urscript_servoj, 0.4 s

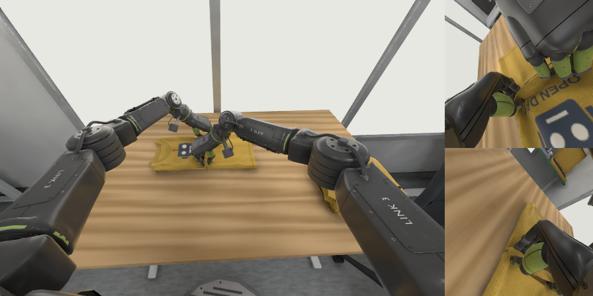R joints 82 -3 -97 51 -65 52 120, 522 145 18, 11 1 -99, -20 98 -1, 4, tips 14 29 124, 21 47 125, 3 48 126, -13 48 122, -28 49 109. L joints 77 24 -82 38 115 -63 -78, 652 175 18, 13 3 -99, -19 98 0, 1, tips 17 -50 122, 21 -69 124, 3 -62 126, -13 -62 122, -28 -64 109. Torso joints 342. Base. Head 8 45. Camera 104 13 533, 70 10 -71, 14 -99 0
servoj([1.4236, -0.0540, -1.6972, 0.8945, -1.1301, 0.9114, 2.0920]) # right
rq_move(245) # right
set_thumb([0.014, 0.029, 0.124]) # right
set_index([0.021, 0.047, 0.125]) # right
set_middle([0.003, 0.048, 0.126]) # right
set_ring([-0.013, 0.048, 0.122]) # right
set_little([-0.028, 0.049, 0.109]) # right
servoj([1.3506, 0.4112, -1.4362, 0.6691, 1.9993, -1.0934, -1.3552]) # left
rq_move(253) # left
set_thumb([0.017, -0.050, 0.122]) # left
set_index([0.021, -0.069, 0.124]) # left
set_middle([0.003, -0.062, 0.126]) # left
set_ring([-0.013, -0.062, 0.122]) # left
set_little([-0.028, -0.064, 0.109]) # left
set_torso([0.342])
set_base([0.000, 0.000, 0.0000])
set_head([0.1389, 0.7849])

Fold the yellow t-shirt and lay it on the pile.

servoj([1.4342, -0.0490, -1.6958, 0.9071, -1.1292, 0.9143, 2.1033]) # right
rq_move(255) # right
set_thumb([0.019, 0.066, 0.108]) # right
set_index([0.019, 0.027, 0.115]) # right
set_middle([0.005, 0.037, 0.120]) # right
set_ring([-0.012, 0.047, 0.122]) # right
servoj([1.3604, 0.4171, -1.4357, 0.6826, 1.9935, -1.0996, -1.3396]) # left
rq_move(255) # left
set_thumb([0.020, -0.078, 0.105]) # left
set_index([0.021, -0.056, 0.121]) # left
set_middle([0.004, -0.048, 0.120]) # left
set_ring([-0.013, -0.062, 0.121]) # left
set_base([0.000, 0.000, -0.0002])
